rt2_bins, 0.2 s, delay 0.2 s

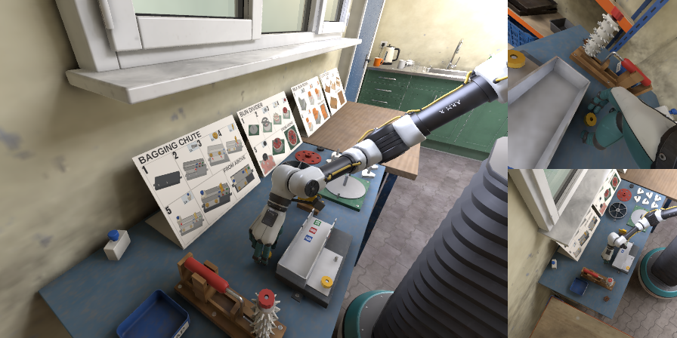R 466 -479 22, 0 0 -100, 97 23 0, 44, tips 15 18 124, 24 76 125, 6 76 125, -10 40 66, -22 39 60. Base. Camera 798 -217 586, -59 -59 -55, -73 69 4

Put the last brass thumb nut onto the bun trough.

0 128 128 128 128 128 128 146 128 131 128 128 126 128 128 126 129 128 128 128 128 128 128 128 128 128
